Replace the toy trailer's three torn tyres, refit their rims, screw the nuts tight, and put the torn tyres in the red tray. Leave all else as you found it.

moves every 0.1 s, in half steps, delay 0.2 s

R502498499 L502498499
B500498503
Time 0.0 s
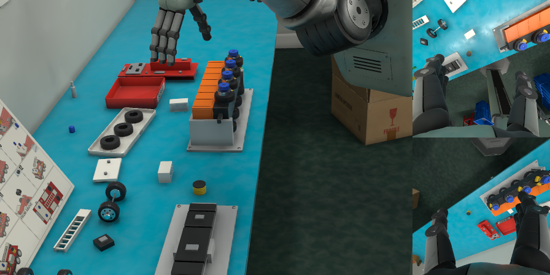C529 R538624659501600499438500421126t500425645i523574647m500574647r477574647e611536672 L482625572500600500562500579126t500576645i523426647m500426647r477426647e489542498

B500493510
B501485521
R505500502 L505498502 B502477532
B502470541
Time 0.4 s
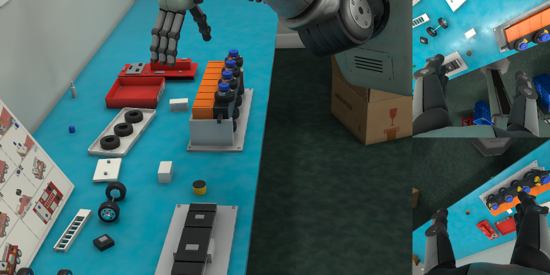C529 R536624659501600500441500419126t500425645i523574647m500574647r477574647e609536675 L482626570501600500559500581126t500576645i523426647m500426647r477426647e493541497

B503464550
B504458558
B505453565
B505450570
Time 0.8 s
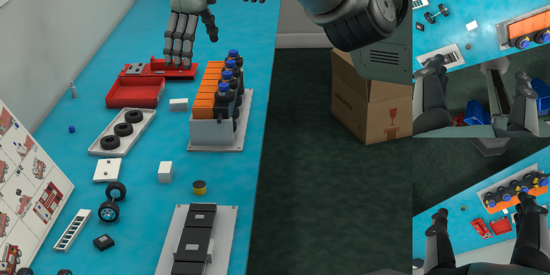C529 R530624662501600500453500412126t500425645i523574647m500574647r477574647e600536688 L490625566501600500547500588126t500576645i523426647m500426647r477426647e510541495

B506447575
B506445578
B507443580
B507444579
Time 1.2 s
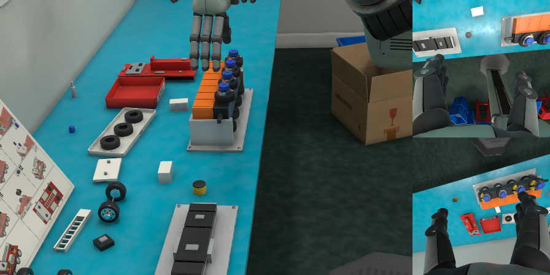C529 R519624663501600500474500403126t500425645i523574647m500574647r477574647e581536705 L502625561501600500526500597126t500576645i523426647m500426647r477426647e538542497

B506445577
B505447574
B505449572
B505453566
